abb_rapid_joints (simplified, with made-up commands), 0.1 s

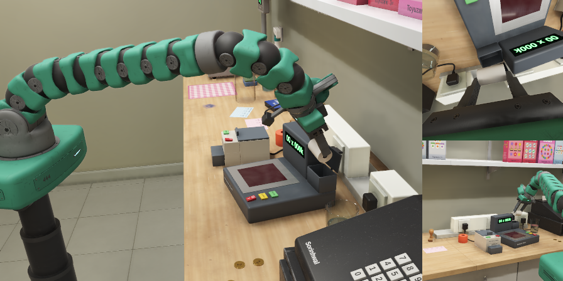R joints -11 27 12 0 20 28 -37, 858 13 182, 33 34 -88, -44 88 18, 56. Torso joints 442. Camera 846 -989 628, -23 89 -39, 97 22 -7
MoveAbsJ [-11.4,26.9,12.4,-0.3,20.2,28.3,-36.9], v10, fine, tool0;
g_MoveTo 56.1;
Set_torso [442.0];

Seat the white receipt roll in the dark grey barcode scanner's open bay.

MoveAbsJ [-11.1,27.4,12.1,-0.7,20.7,28.4,-36.5], v20, fine, tool0;
g_MoveTo 51.2;
